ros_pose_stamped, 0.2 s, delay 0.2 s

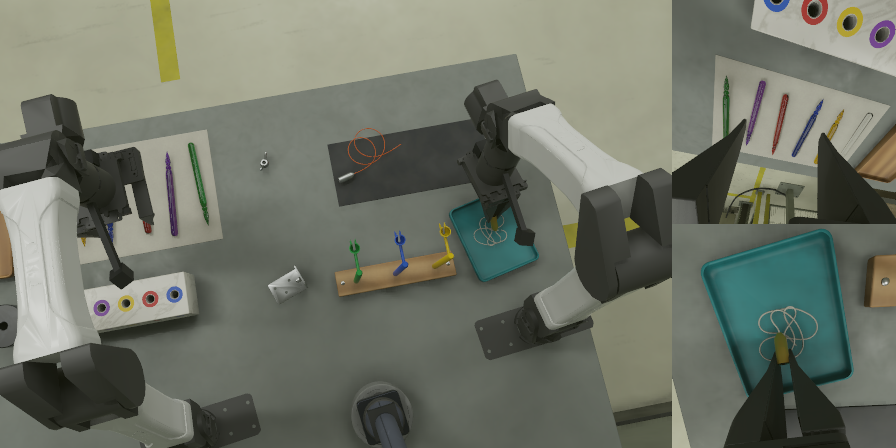R 259 -289 872, -22 4 -97, -4 100 5, 11. L 395 295 992, 8 1 -100, 3 100 1, 75. Camera 155 27 1802, 18 -5 -98, -29 -96 0
right_pose: {position: {x: 0.2592, y: -0.2893, z: 0.8725}, orientation: {x: 0.022, y: -0.993, z: -0.024, w: 0.110}}
right_gripper: {position: 0.0106}
left_pose: {position: {x: 0.3953, y: 0.2949, z: 0.9918}, orientation: {x: 0.016, y: 0.999, z: 0.007, w: 0.039}}
left_gripper: {position: 0.0750}

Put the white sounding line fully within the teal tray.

right_pose: {position: {x: 0.2597, y: -0.2894, z: 0.8701}, orientation: {x: 0.022, y: -0.993, z: -0.024, w: 0.110}}
right_gripper: {position: 0.0226}
left_pose: {position: {x: 0.3953, y: 0.2948, z: 0.9918}, orientation: {x: 0.016, y: 0.999, z: 0.007, w: 0.039}}
